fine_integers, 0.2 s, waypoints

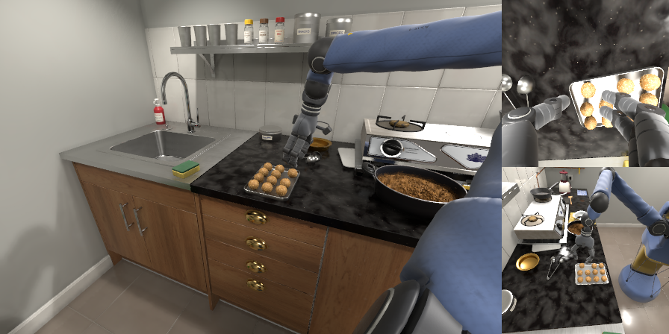R 558 -711 90, 21 -1 -98, -14 99 -4, 53, tips 0 -39 177, 15 37 178, -15 37 178. Base. Head -43 26. Camera 119 -70 422, 66 -61 -44, -68 -73 0
55809,-71119,8956,-2067,29274,-431,5334,0,-3880,17652,1517,3735,17802,-1517,3673,17826,0,0,0,-7512,4486

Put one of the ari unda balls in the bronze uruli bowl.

56105,-71008,6968,-2067,29279,-422,4390,0,-3408,17652,1517,3258,17802,-1517,3218,17826,-4,-3,-4,-7494,4512
